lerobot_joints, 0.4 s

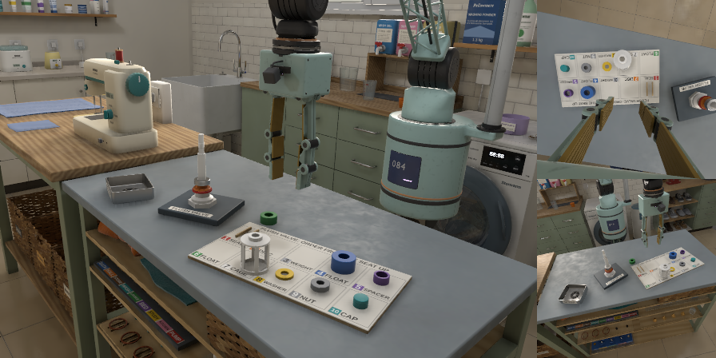R joints -13 44 83 -1 53 11, 894 199 175, 0 -1 -100, 5 -100 1, 64. Torso joints 147. Camera 1529 843 477, -63 -70 -33, -75 66 3
{"j1.pos": -13.1, "j2.pos": 44.1, "j3.pos": 82.8, "j4.pos": -0.5, "j5.pos": 53.1, "j6.pos": 10.6, "grip.pos": 37, "t1.pos": 147.1}

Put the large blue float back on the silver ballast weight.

{"j1.pos": -19.1, "j2.pos": 47.1, "j3.pos": 81.6, "j4.pos": 0.3, "j5.pos": 51.0, "j6.pos": 16.1, "grip.pos": 37, "t1.pos": 147.1}
